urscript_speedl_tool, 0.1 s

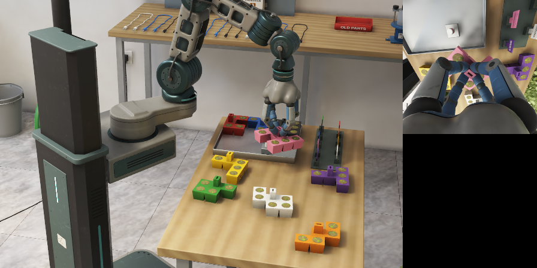R 240 813 1742, 0 100 -1, 45 0 -89, 16, tips 0 -16 156, 14 0 157, 0 19 157, -15 0 157. Base. Camera 1740, 0 43 90, 100 -1 0

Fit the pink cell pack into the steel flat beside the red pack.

speedl(in_tool([0.010, -0.209, 0.006, -0.02, 0.00, 0.66]), a=5)
rq_move(253)
set_thumb([0.000, 0.000, 0.000])
set_index([-0.009, 0.000, -0.012])
set_middle([-0.010, 0.001, -0.005])
set_ring([0.000, 0.000, 0.000])
set_base([0.000, 0.000, 0.00])
